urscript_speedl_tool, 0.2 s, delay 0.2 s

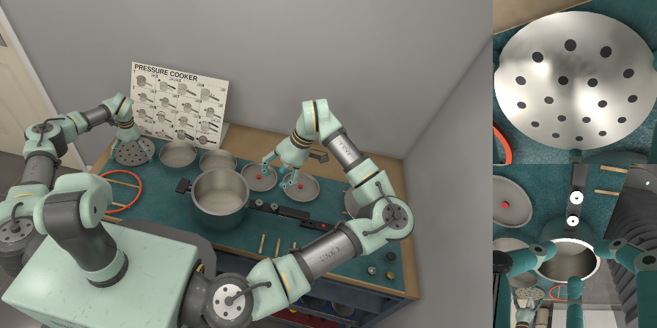R 143 698 552, -24 97 -1, -56 -15 -81, 46, tips 0 -31 146, 27 16 147, -26 15 146. L -399 954 848, -1 100 -1, 0 1 100, 142, tips 0 88 143, 75 -43 144, -76 -43 143. Base. Camera 976, 5 76 64, 100 -7 0

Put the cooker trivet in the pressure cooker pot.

speedl(in_tool([-0.058, 0.021, -0.010, -0.09, -0.09, 0.36]), a=5) # right
rq_move(173) # right
set_thumb([0.000, 0.000, 0.000]) # right
set_index([0.000, 0.000, 0.000]) # right
set_middle([0.000, 0.000, 0.000]) # right
speedl(in_tool([-0.001, 0.000, -0.043, 0.00, 0.00, 0.00]), a=5) # left
rq_move(0) # left
set_thumb([0.000, 0.000, 0.000]) # left
set_index([0.000, 0.000, 0.000]) # left
set_middle([0.000, 0.000, 0.000]) # left
set_base([0.000, 0.000, 0.00])
